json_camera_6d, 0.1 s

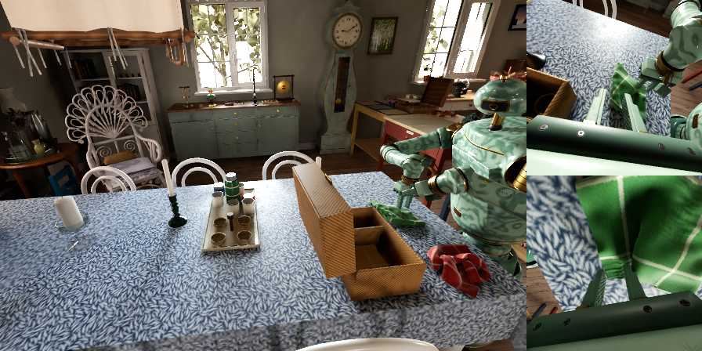R 653 140 1157, 2 90 44, -98 10 -15, 31. L 555 65 939, -16 25 95, 97 -13 20, 28. Base. Camera 683, -3 -90 -44
{"right": {"position": [0.653, 0.140, 1.157], "rotation": [0.176, 0.429, -0.886, -0.984, 0.095, -0.150], "gripper": 0.031}, "left": {"position": [0.555, 0.065, 0.939], "rotation": [-0.170, -0.960, 0.223, 0.972, -0.126, 0.199], "gripper": 0.028}, "base": [0.000, 0.000, 0.000]}

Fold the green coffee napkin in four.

{"right": {"position": [0.650, 0.145, 1.160], "rotation": [0.176, 0.429, -0.886, -0.984, 0.095, -0.149], "gripper": 0.031}, "left": {"position": [0.555, 0.065, 0.939], "rotation": [-0.170, -0.960, 0.223, 0.972, -0.126, 0.200], "gripper": 0.028}, "base": [0.000, 0.000, 0.000]}
